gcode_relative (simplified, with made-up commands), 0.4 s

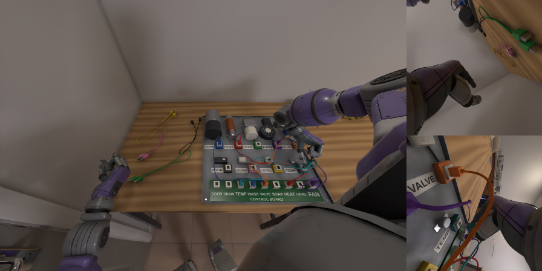R 137 -554 908, -68 37 -63, -48 -88 -1, 3, tips 16 34 124, 17 58 125, 6 45 63, -10 43 56. L 457 137 999, 98 21 4, -21 98 -5, 12, tips 15 -27 124, 15 -66 125, 6 -43 74, -10 -40 66. Base. Head -28 50. Camera 96 -36 1410, 57 -30 -77, -47 -88 0

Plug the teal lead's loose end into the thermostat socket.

T1 G91 G1 X-0.6 Y-0.5 Z-3.0 A0.0 B0.0 C0.0 S0.0
T1 M100 (thumb) 0.7 -4.8 1.8
T1 M100 (index) -1.3 5.7 2.1
